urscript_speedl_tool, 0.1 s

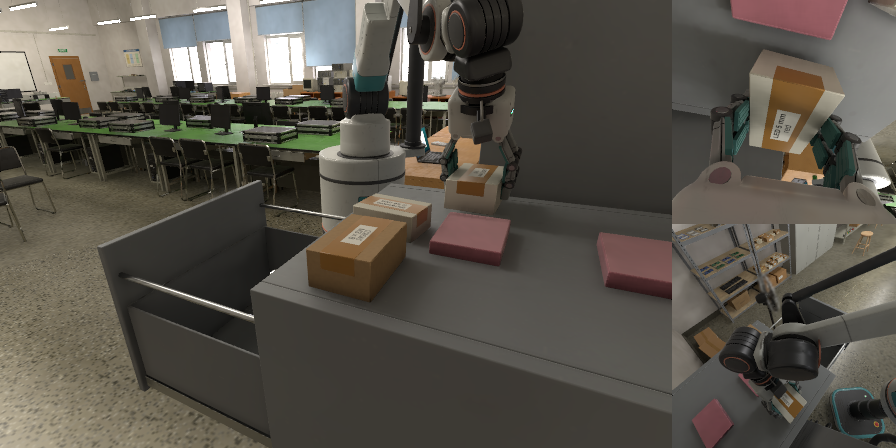R 237 192 634, 18 93 31, -86 0 51, 79. Camera 569, -1 38 92, 100 3 0

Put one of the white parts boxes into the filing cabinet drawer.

speedl(in_tool([-0.045, 0.060, -0.105, 0.00, 0.00, 0.00]), a=5)
rq_move(93)
